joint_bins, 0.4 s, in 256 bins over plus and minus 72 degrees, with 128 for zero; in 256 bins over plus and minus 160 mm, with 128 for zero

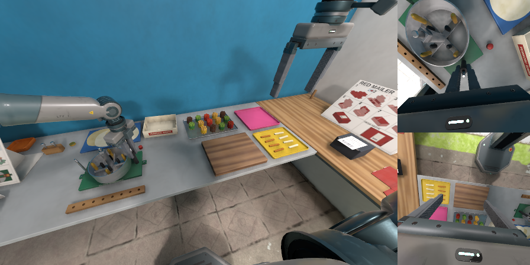R joints -6 129 23 108 -49 90 -152, 441 -427 419, 0 0 -100, 0 100 0, 128. L joints 105 31 -119 97 -78 68 121, 626 172 88, 0 0 -100, 87 -49 0, 19. Torso joints 704. Base. Camera 135 -25 599, 72 -21 -67, -28 -96 0

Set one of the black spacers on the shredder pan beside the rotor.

128 128 128 128 128 128 128 255 128 128 128 128 128 128 128 67 128 128 128 128
